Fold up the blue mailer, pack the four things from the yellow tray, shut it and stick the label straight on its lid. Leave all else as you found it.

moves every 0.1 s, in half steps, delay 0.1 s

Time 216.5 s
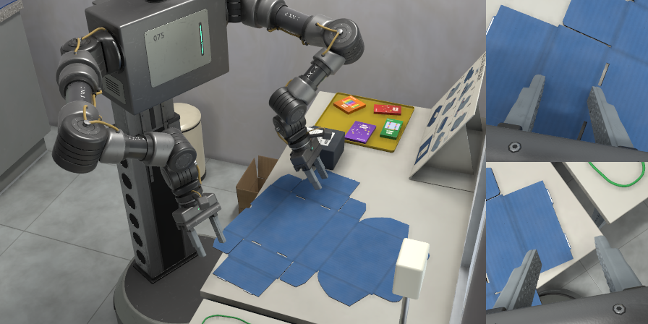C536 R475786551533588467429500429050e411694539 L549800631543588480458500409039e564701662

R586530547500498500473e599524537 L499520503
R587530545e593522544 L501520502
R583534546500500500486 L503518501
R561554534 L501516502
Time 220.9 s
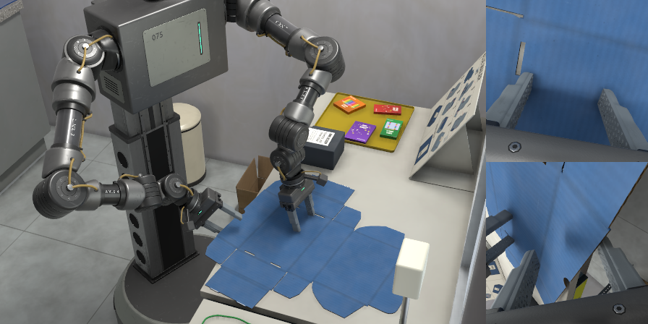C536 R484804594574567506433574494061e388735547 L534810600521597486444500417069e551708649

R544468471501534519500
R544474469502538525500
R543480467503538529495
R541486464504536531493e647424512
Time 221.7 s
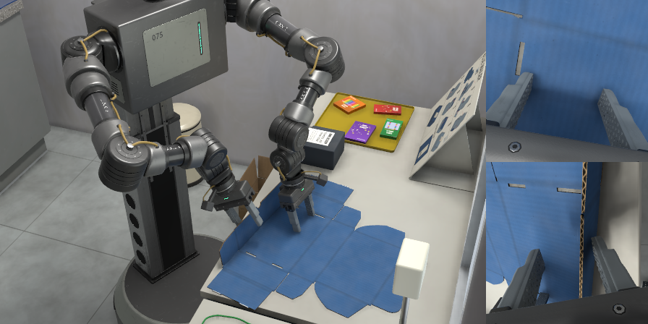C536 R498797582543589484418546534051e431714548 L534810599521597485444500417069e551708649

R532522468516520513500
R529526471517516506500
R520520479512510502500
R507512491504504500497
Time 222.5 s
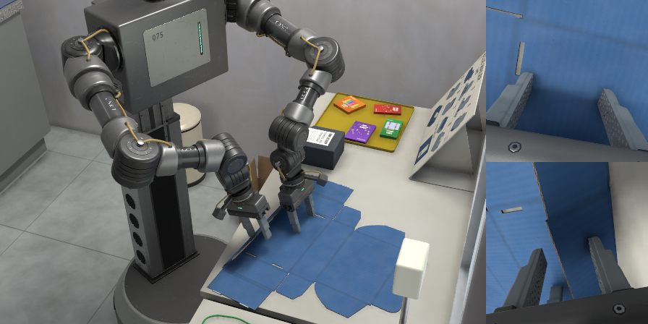C536 R502801579532594491422531554045e433715550 L534810599521597486444500417069e551708649

R457510533506498493500 L510482503500502504500
R466514527504498494487e469516493 L521440498496500506507
R484524519 L552420494478492515500
R496532512499498498487 L576432497460484525514
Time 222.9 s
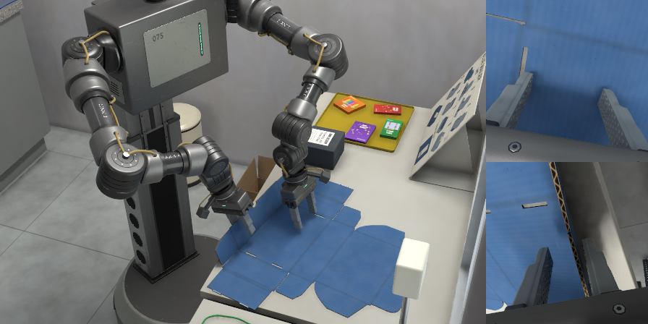C536 R493803585537593495423534554027e425719547 L536805599519597485444498417070e554704651

R502526506500500500500 L600452501449480534500
R505512502500500500486 L610462499442478539507e594522678
L611470498437480536500e569544681
L602476497435484531504e540558657
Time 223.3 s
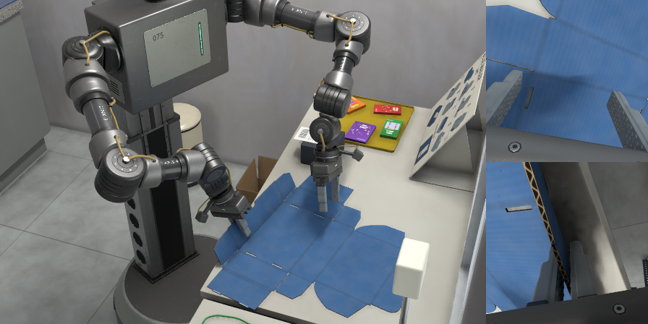C536 R493807586538592495423535553003e424723548 L555793598502589455460460418091e574702680

L596490498429490522500
L587504497425496511505
L585516498421500502500
L579518498424502499500
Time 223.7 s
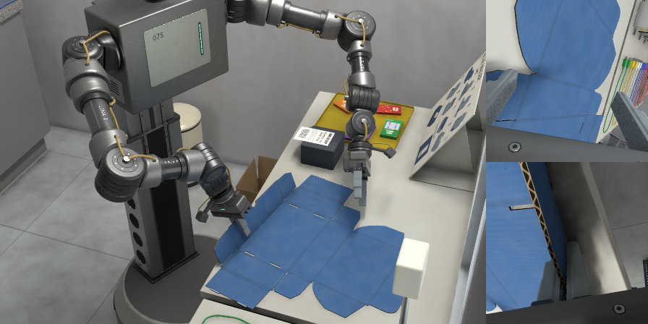C536 R493807586538592495423535553003e424723548 L574790597493558419475420445100e579717708

L549516504449502497500
hold
L500500500493500499500
hold
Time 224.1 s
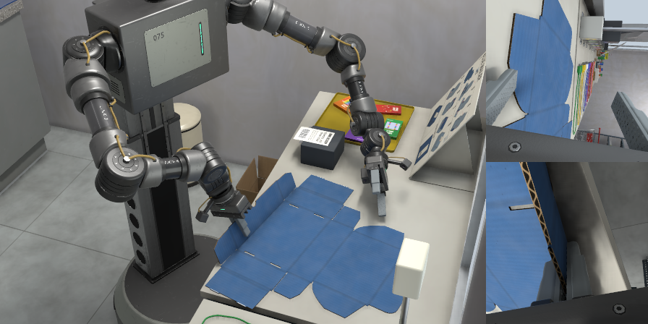C536 R493807587538592495423535553003e424723548 L586793597492525403474406478100e573735711

hold
hold
L499502498
L498502496
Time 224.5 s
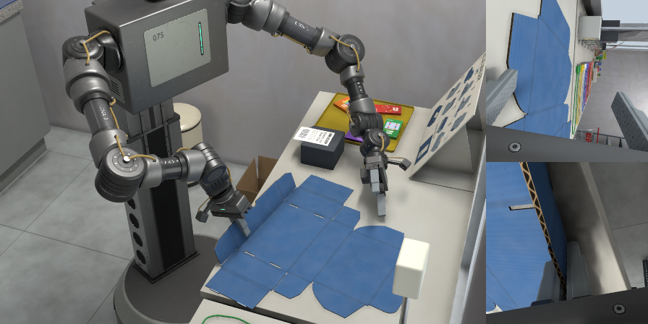C536 R493807587538592495423535553003e424723548 L585793598492524403474406479100e572735711

hold
L499502498
hold
hold
hold
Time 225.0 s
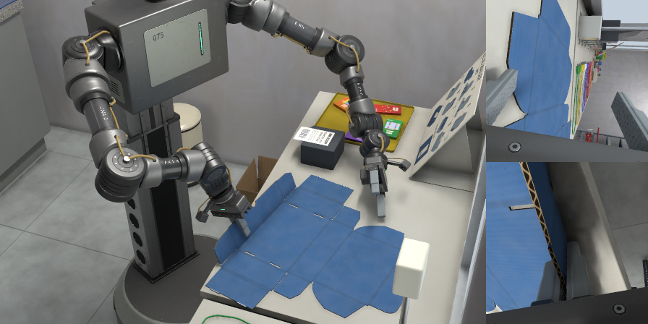C536 R493807587538592495423535553003e424723548 L585793597492524403474406479100e572736710

R497500499507500497500 L499502498
R497498497513500495500 L498502496
R497496497516500491500 L496502495500498500500
R497496497515500490500
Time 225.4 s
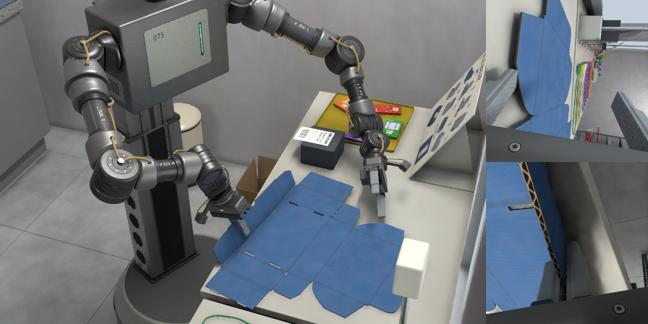C536 R493806586540592499423534554003e421723547 L585794597492524403474406479100e572736710

R497496499517502489500 L497502497
R499496498518502491500 L499500492
L496500469
R500500500 L496498443
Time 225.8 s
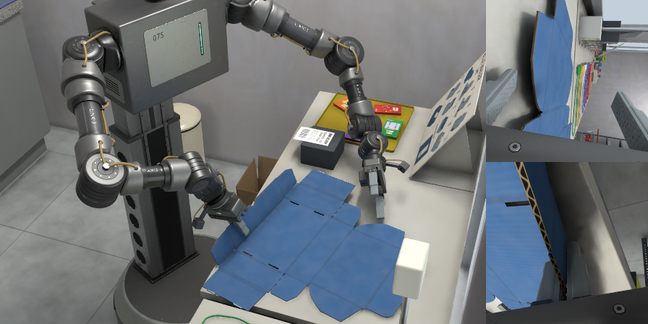C536 R492805586545589507425534557003e413724545 L584794595493524403474406479100e572736710

L495500429
L496500431
L495498429
R499500503501496497500 L495496435
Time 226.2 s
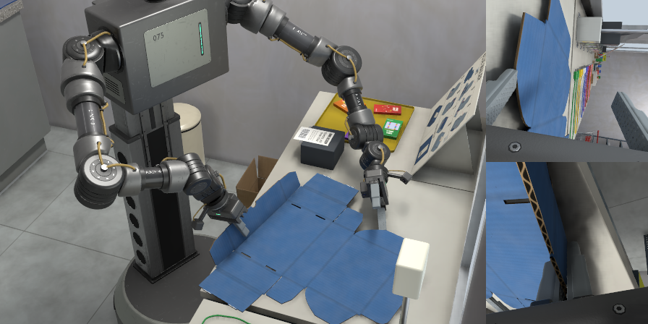C536 R492805585546589507427533559004e412725545 L583794581493524403474406479100e568739698

R500502504491496499500 L495496457
R500508506482496503500
R499510507476496505500
R500510504476496505525
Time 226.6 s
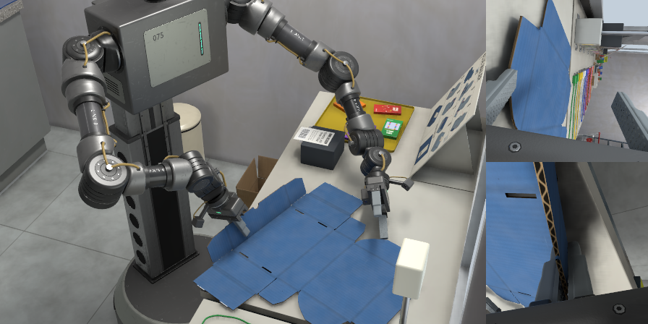C536 R493806586545589499426538556005e415725546 L583793574493524403474406478100e565739690

R498510501483498505500
hold
hold
hold
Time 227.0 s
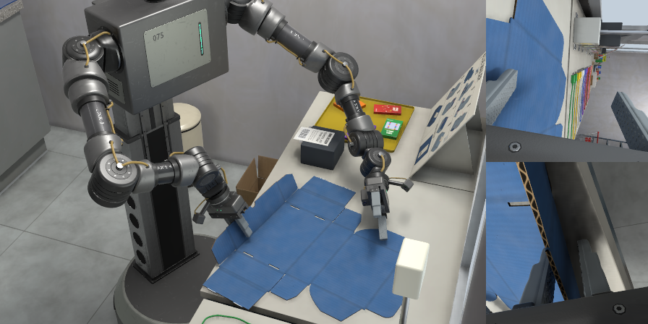C536 R492807587544589492425541552029e420726548 L583793574493524403474406479100e565740689

R499500498498500501500
R499498498499500503519
R498496496506498510500
R500494496516498517524e520470496
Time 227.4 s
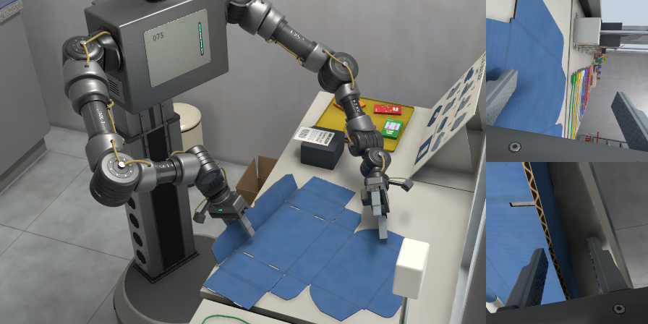C536 R493807586543590492425540552048e421726548 L583793574493524403474406479100e565740689

R501492493520498522500
R503492492521498524522
R503498492521498524500
R506502493521500524511
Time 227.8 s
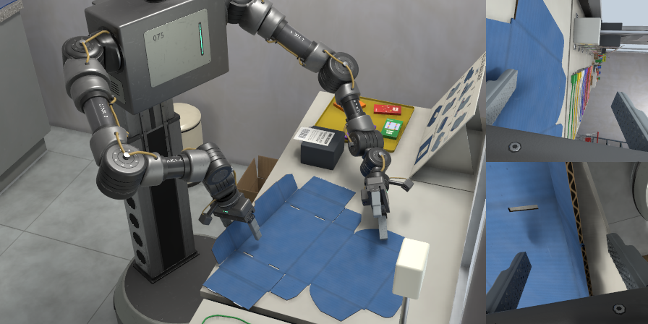C536 R493806585528596506419520555084e425720547 L583793574493524403474406479100e565740689

R507510495519500520500
R505518496516500517500
R504528498512500513500
R501530497507500508500
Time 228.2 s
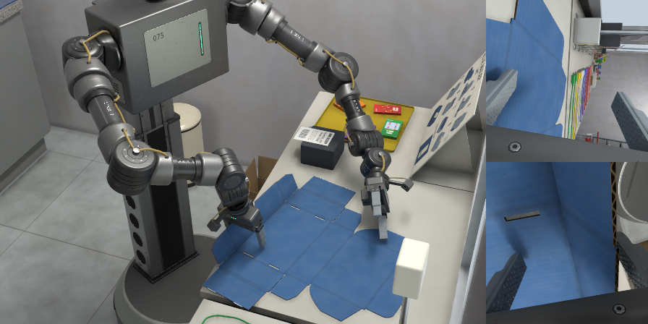C536 R494809584514597518417501556092e431719550 L583793574493524403474406479100e565740689

R500520500
hold
hold
hold
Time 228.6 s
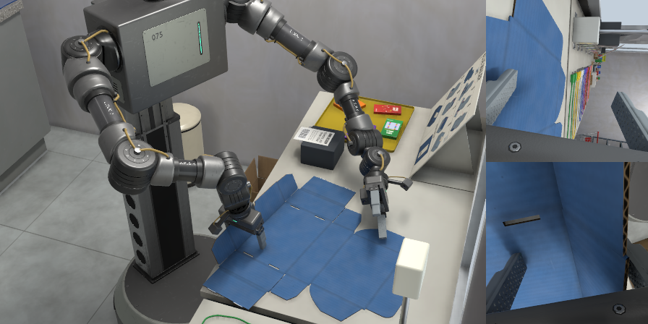C536 R494810584514597519417501556091e432720551 L582793574493524403474406479100e565740689

hold
hold
L505502496
L507504497
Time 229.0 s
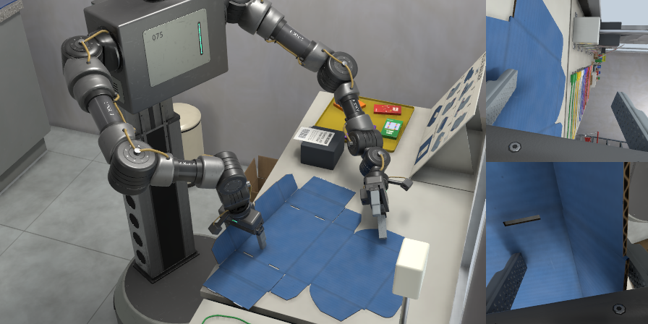C536 R494810584514597519417501556090e432720550 L582793574493524403474406479100e565740689

hold
hold
hold
R497498503501502502500 L505502543501502502500
R499482509495506498488 L507504588501506502500
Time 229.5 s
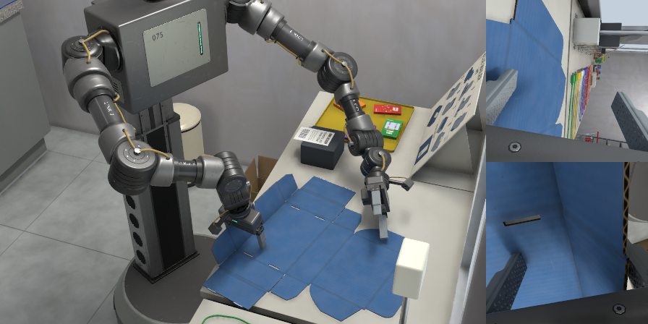C536 R494810584514597519417501556090e432720550 L583793574493524403474406479100e565740689

R510474524488506492500 L510506599
R519476542485502484471 L506504579499504498500e520486559
R519490546484500481500 L502502542
R514498535484500481479 L500502511
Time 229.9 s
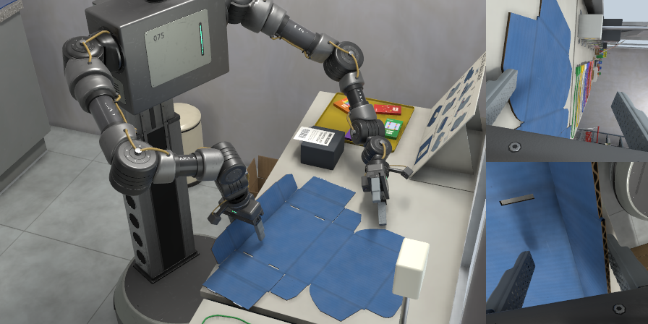C536 R496806588521597511420511558065e432720550 L585794591490524403473406479100e571737705

R509504522484500483500 L497502497
R505506511485502484477
R501506508486502486500e502510506
R499504509486500486500
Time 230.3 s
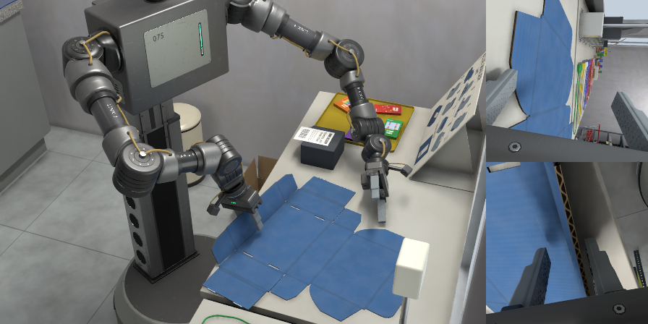C536 R499806593533594500422527557030e433723552 L585795593490524404473406479100e571737706

hold
R498504501497500497500
hold
R500500500500500500488
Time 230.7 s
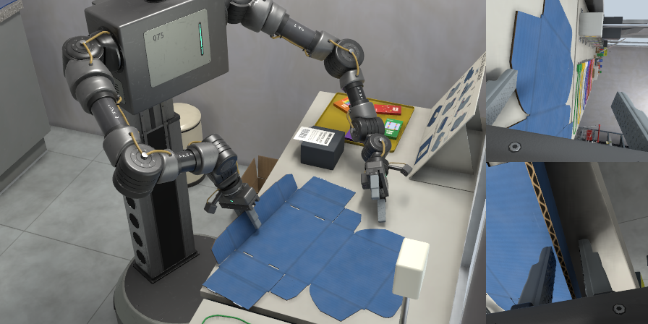C536 R498807595539592493424536555026e434724553 L585794593490524403473406479100e571737706

hold
hold
hold
R500500500500500500486
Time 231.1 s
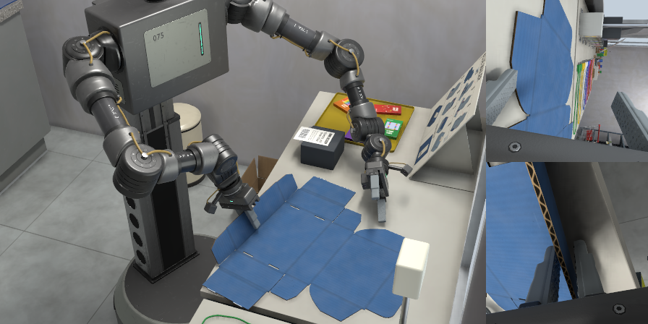C536 R499807595539592493424536555014e434724553 L585794593490524403473406479100e571737706

hold
hold
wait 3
R500498500
R499482498505500502500
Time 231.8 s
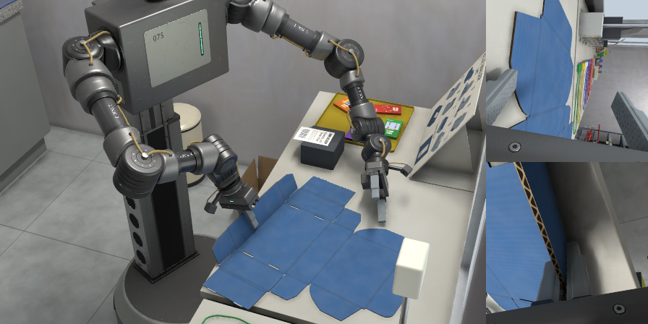C536 R499807595539592493424536555003e434724553 L585794593490524403473406479100e571737706

R500464496512500502500
R501452493514500503500
R500450494514500503500
R500452494514500503500
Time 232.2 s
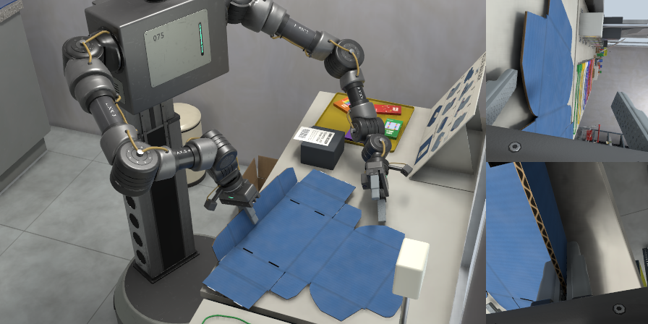C536 R499801594537593499424531557003e432720550 L585794593490524403473406479100e571737706

R500456496514500503500
R501472497
hold
hold
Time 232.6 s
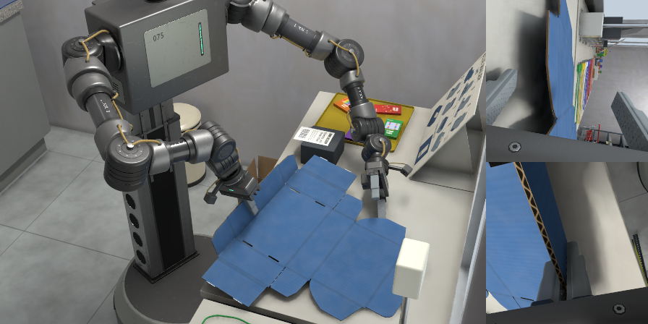C536 R499792593536593507423525559003e430714548 L585794593490524403473406479100e571737706

R500498500502500499500
hold
R500500500 L498498501
hold
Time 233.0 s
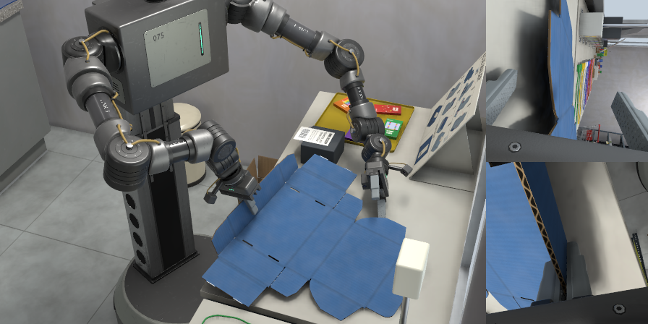C536 R499792593536593508423524559003e429714547 L585794593490524403473406479100e571737706

L499498503
hold
hold
hold
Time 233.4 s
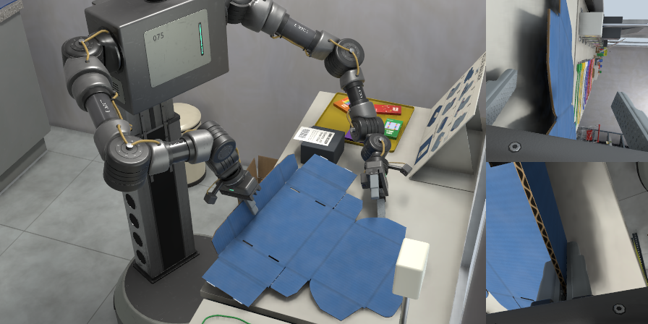C536 R499792593536593508423524559003e429714548 L584794593490524403473406479100e571736706

L497498471e487502468
L494496442
L490496427
R497506499499500498500 L491500426
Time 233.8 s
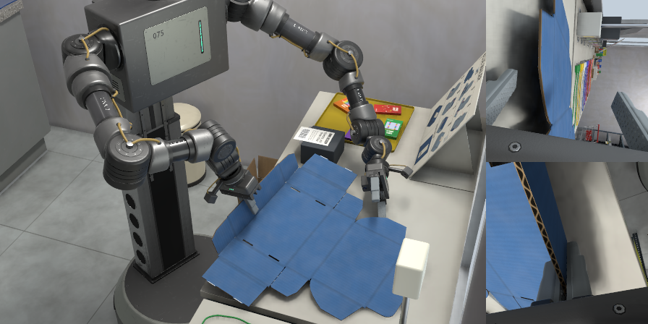C536 R499792593536593508423525559003e429714548 L584793588490524403473406480100e569737701

R499518503492500497500 L494496427
R499536507486502493500 L494496433
R499546507484502492500 L496496458
R497548508482498492500
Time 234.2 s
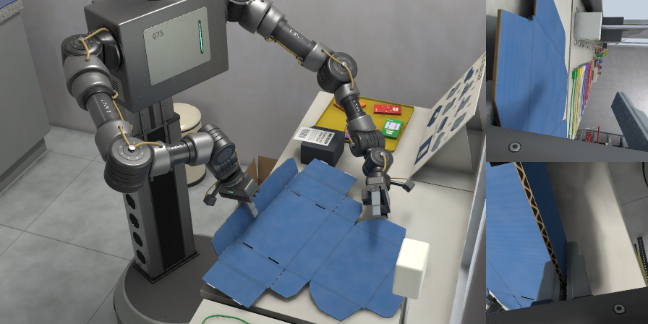C536 R499796593538592503425530559003e430717549 L582793573490524404473406479100e563739686

R497546508480498493500
R497542508482498492500
R498528505489498494500
R498512501495498498527
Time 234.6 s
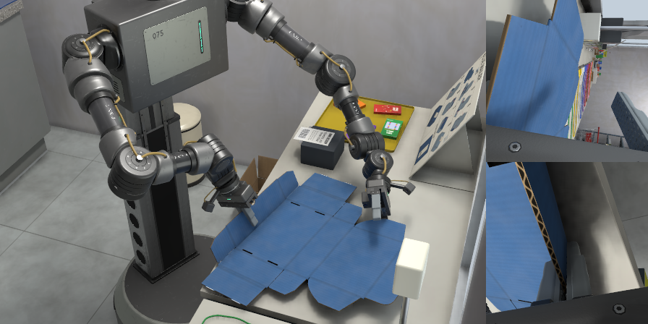C536 R498806595544590491427541554003e431726553 L582793571490524403473406479100e562739684

hold
hold
hold
hold
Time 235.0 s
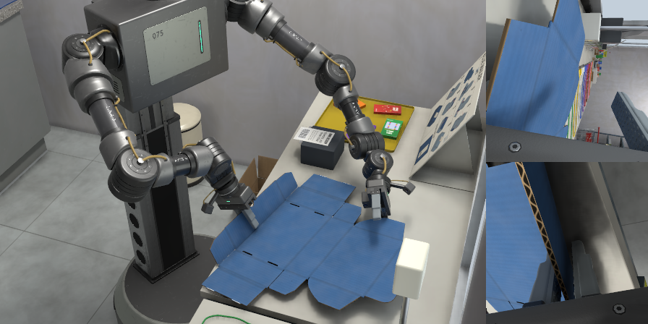C536 R498807595545589489427543553019e430727553 L582793571490524403473406479100e562739684

hold
R500498500503500501520
R500496496511500511500
R497494493519498520527
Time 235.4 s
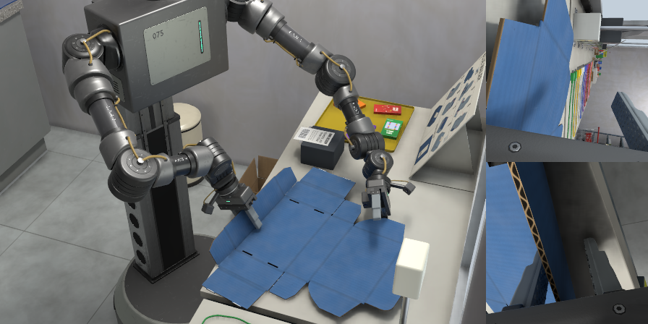C536 R498807595544589489427543553043e430727553 L582793571490524403473406479100e562739684

R497492488523498525500
R496492484523498525521
R489496474521500526500
R484502466520500522509e501476491
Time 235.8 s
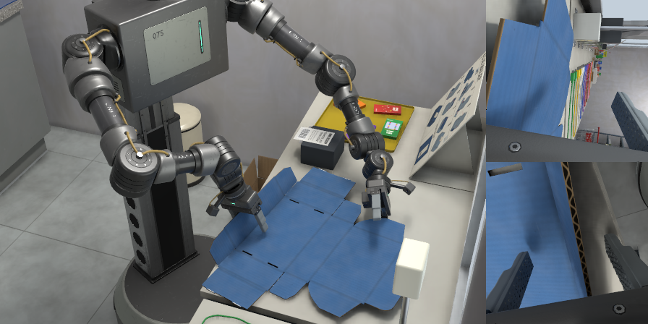C536 R498806592530595504421522557083e432722552 L582793571490524403473406479100e562739684

R483510464518500518500
R485518469515500516500
R491528482511500511500
R496532491509500507500
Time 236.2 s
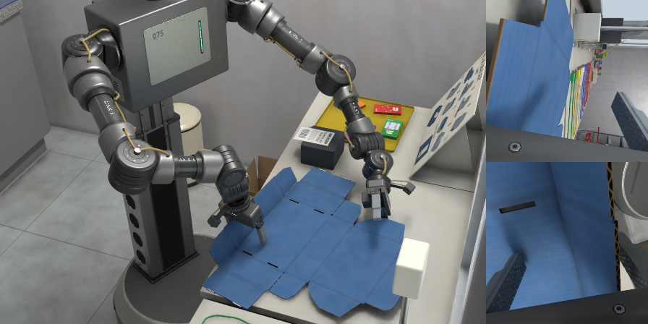C536 R495808585516597516419503559092e432719551 L582793571490524403473406479100e562739685

R496524495
R495520498502500504500
hold
hold
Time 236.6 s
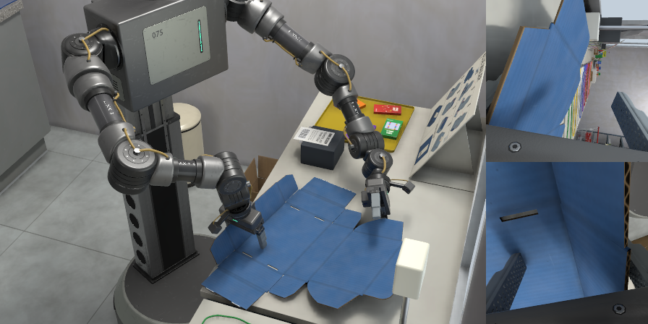C536 R495810584515597520419501559092e431720551 L582793571490524403473406480100e562739684

hold
L485482506484504481491
L469466515467508462483
L460460523459510452500
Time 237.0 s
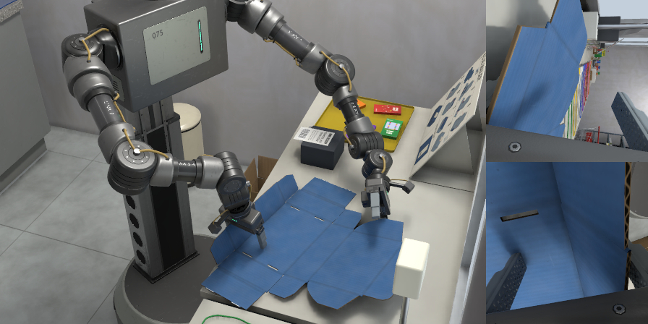C536 R495810584515597519419501558091e431720551 L581791572490520403468407484100e562740686

L456458524459514452474
L449460529462518453500
L445464535467524455488
L442474543470528454500
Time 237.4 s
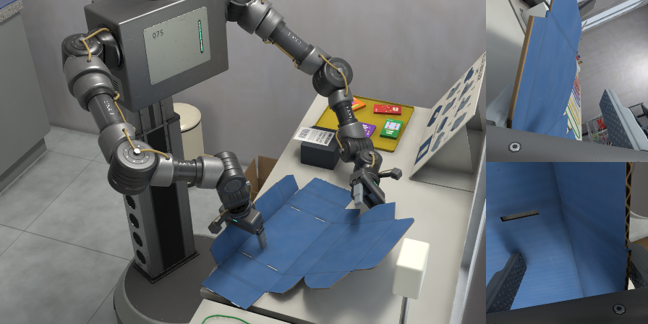C536 R495810584515597519419501559091e431720551 L572783578483496401438423514073e561745691

L445482544475530454488
L445498544482534451500
L448508543490536448487e519470494
L453524538499538449500e524456486
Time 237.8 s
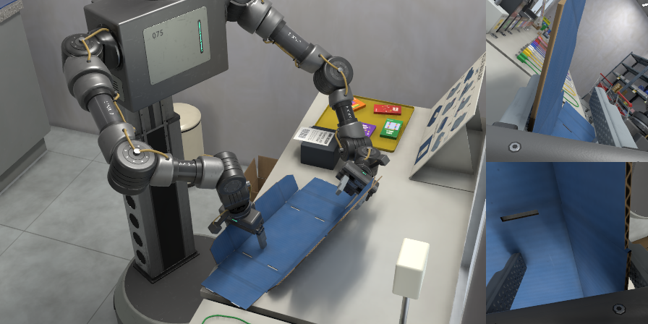C536 R495810584515597519419501558091e431720551 L560778587459488409422453541051e563744694

L461534531508538449488e528444478
L470544523514534454500
L481550516518528458493
L487554512515518464500
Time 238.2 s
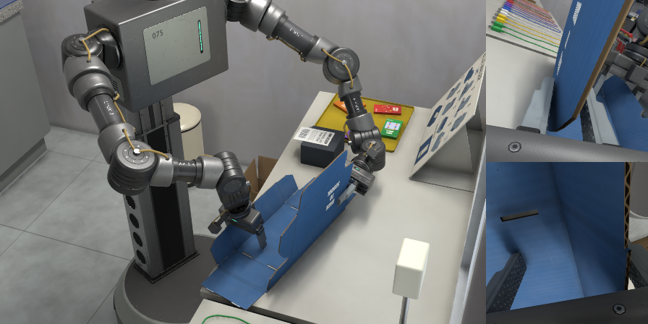C536 R495810584515597519419501558091e431720551 L552784595437510423423481561027e568734689

L494552507513508469497e514462486
L498536501510494483500e516470507
L500516496506484493481e516478519
L507504491e509490518
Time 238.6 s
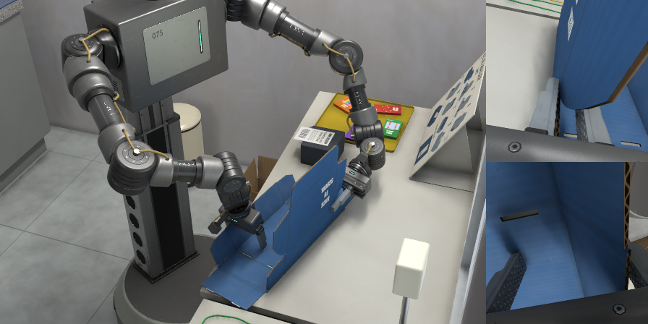C536 R495810584515597519419501558091e431720551 L550794597437530428424492564019e570726687

L509502490
L507502491
L505502491501500502500
hold
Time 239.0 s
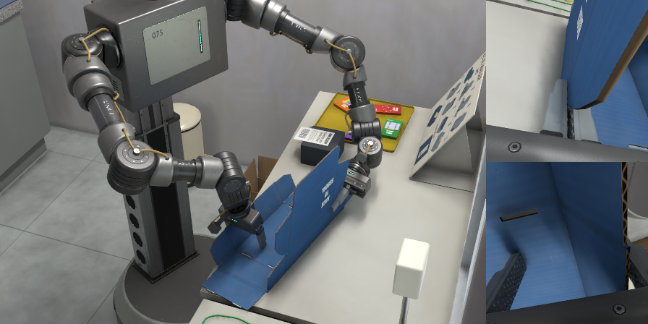C536 R495810584515597519419501559091e431720551 L551794596441531425420492560003e572725689

hold
R484474493500498496509
R474432489498492484490
R466406490495474472500
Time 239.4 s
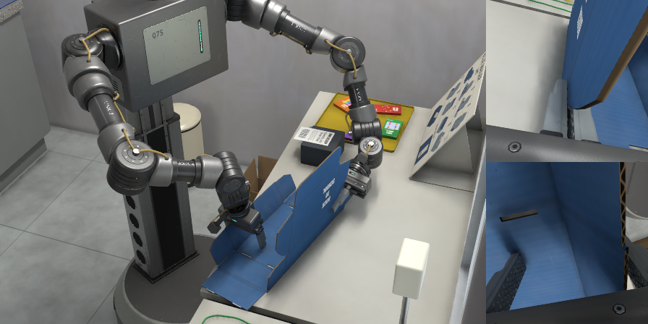C536 R493809584516597519419502558092e429720550 L552794596441531426420491560003e571725689

R459412499492454464461
R456430498487442462500
R457450494485442463460
R454472488484444466470
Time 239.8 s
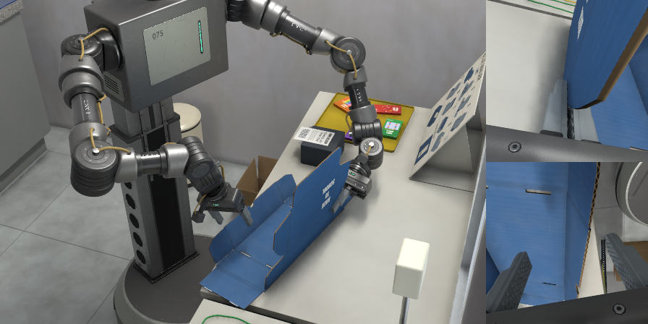C536 R485791583533592520409526533072e410712541 L552794595441531426420491560003e571725689

R450490484482446466465e396502493
R451500481482446466500e398502498
R453504480482446466478
R459512480483444468500
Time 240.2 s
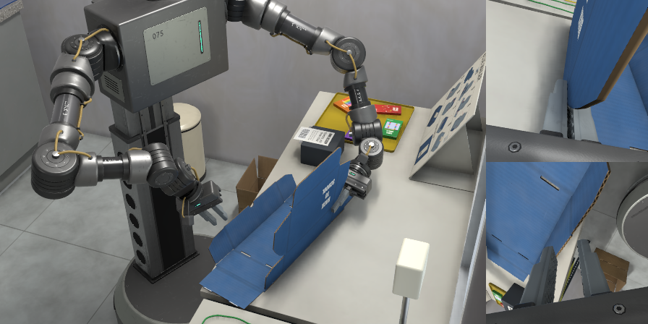C536 R476787579547585524414550492023e388711539 L552794595440531426420491560003e571725689

R466522481484442470497
R484546481489438472500
R501566480492434475495
R515566474494438481500
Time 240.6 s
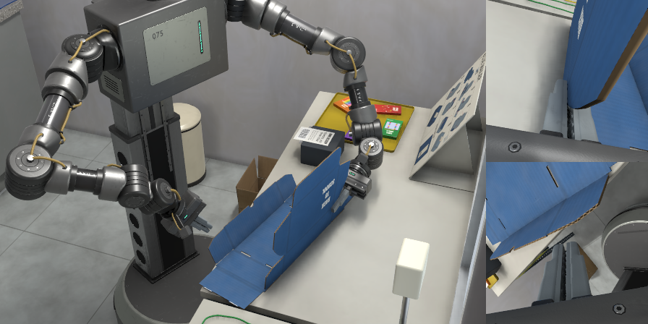C536 R469792575552577536438563454002e376714541 L552794595441531426420491560003e571725689

R528550469496450484500
R550514464496470491500
R570482470
R581472493
